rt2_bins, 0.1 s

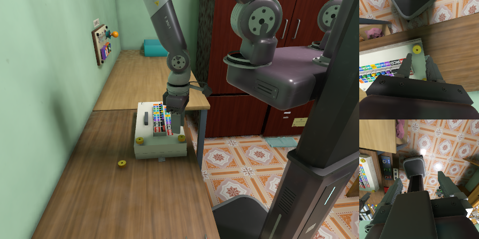R 387 -144 370, 0 0 -100, 0 -100 0, 94. L 149 357 121, -1 -1 -100, -73 68 0, 38. Base. Camera -372 630 502, 75 -40 -52, -46 -89 2

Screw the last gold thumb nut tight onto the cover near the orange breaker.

0 128 128 128 128 128 128 0 128 128 128 128 128 128 153 128 128 128
